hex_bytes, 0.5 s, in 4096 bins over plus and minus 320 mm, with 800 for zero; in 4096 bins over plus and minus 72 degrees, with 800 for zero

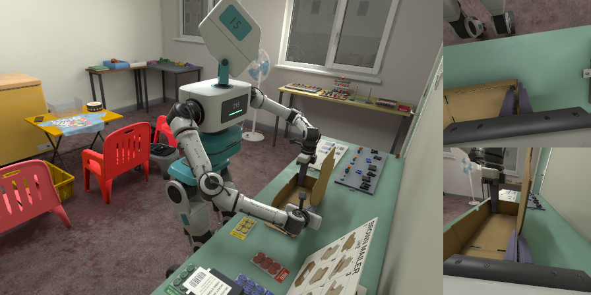R 408 692 888, 54 34 77, 81 1 -58, 2. L 427 715 1120, 0 100 0, 58 0 82, 8. Base. Camera 1520, 2 44 90, 100 -5 0

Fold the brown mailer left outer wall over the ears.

7FE8047FD808809802DF180080D800800800800FF2800800800
